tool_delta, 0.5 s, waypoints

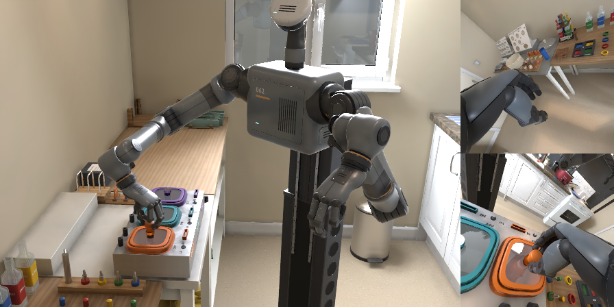R -248 752 1334, 0 100 1, 93 0 -37, 26, tips 16 26 124, 25 68 125, 6 69 125, -13 40 66. L 215 528 927, -1 100 1, 72 0 70, 36, tips 17 -20 124, 26 -73 124, 6 -73 124, -13 -40 67. Base. Camera 1767, 0 36 93, 100 -1 0

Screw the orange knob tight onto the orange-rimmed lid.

R503501500499500627483t501504499i500495499m500494499r500500494 L501501499500500500501t500500500i500500500m500499500r500500500 B500500500
